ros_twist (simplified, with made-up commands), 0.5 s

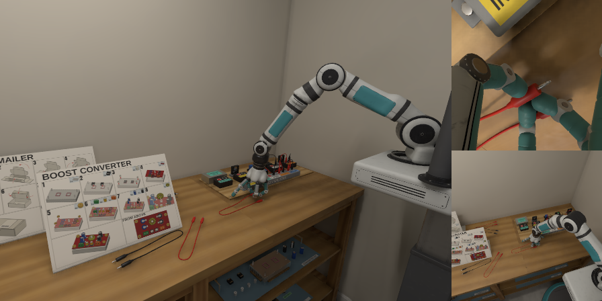R 587 258 19, 9 3 -100, -99 6 -9, 11, tips 0 -13 133, 107 -35 134, 7 11 132, -8 11 132, -102 -33 138. Base. Camera -198 1065 570, 75 -59 -28, -61 -79 4

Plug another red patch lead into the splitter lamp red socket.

twist: {linear: {x: 0.035, y: -0.142, z: 0.116}, angular: {x: -0.05, y: 0.01, z: -0.99}}
gripper: {position: 0.007}
thumb: {thumb_x: 0.000, thumb_y: 0.000, thumb_z: 0.000}
index: {index_x: 0.000, index_y: 0.000, index_z: 0.000}
middle: {middle_x: 0.000, middle_y: 0.000, middle_z: 0.000}
ring: {ring_x: 0.000, ring_y: 0.000, ring_z: 0.000}
little: {little_x: 0.000, little_y: 0.000, little_z: 0.000}
cmd_vel: {linear: {x: 0.000, y: 0.000}, angular: {z: 0.000}}
